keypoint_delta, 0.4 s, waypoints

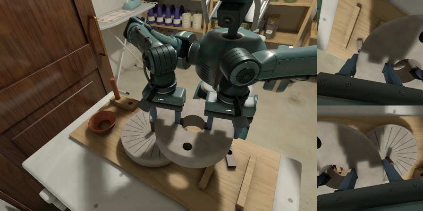R -10 409 378, 0 100 0, -95 0 32, 62. L 149 408 324, 1 100 1, -95 0 32, 62. Base. Camera 588, -5 67 74, 100 8 0

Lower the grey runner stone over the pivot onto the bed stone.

R389497592482500488513500509 L375499564513499508482500488 B500500500
